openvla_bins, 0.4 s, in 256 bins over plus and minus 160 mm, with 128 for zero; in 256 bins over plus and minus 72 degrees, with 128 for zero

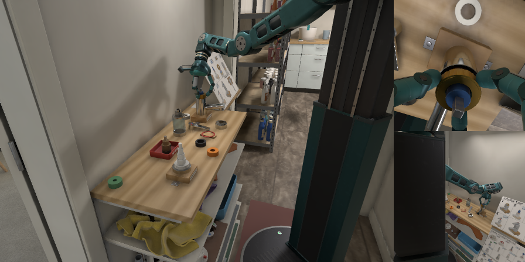R 20 -182 1197, 3 90 43, 47 -39 79, 44, tips 0 -31 153, 25 15 152, -27 16 152. Base. Camera 1381, -3 -90 -43

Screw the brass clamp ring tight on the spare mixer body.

128 128 128 131 207 166 47 128 137 123 118 122 122 138 122 121 128 128 128
